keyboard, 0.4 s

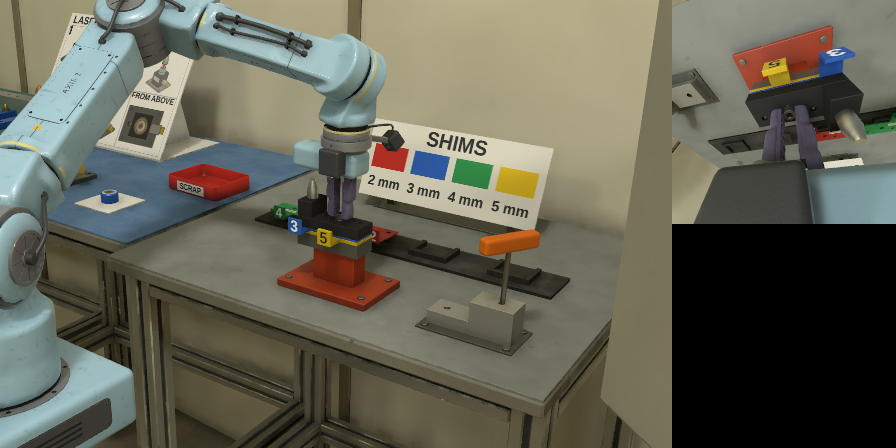R 19 401 1128, -1 100 1, -82 -1 58, 12. Base. Camera 522, 1 35 94, 100 -2 0

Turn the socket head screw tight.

> a4 s3 e50 z11
